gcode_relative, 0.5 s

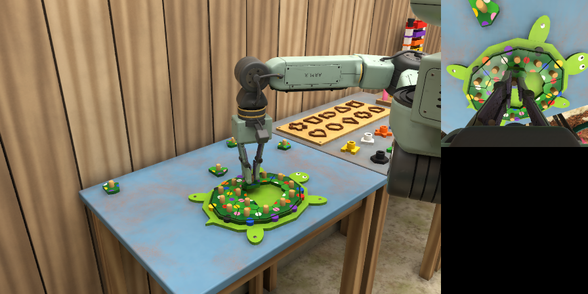R 624 -9 56, 0 0 -100, -42 -91 0, 10. Base. Camera 28 551 497, 72 -56 -41, -63 -78 -3

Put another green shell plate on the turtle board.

G91 G1 X-0.1 Y0.1 Z-7.2 A0.0 B0.0 C-0.5 S6.9
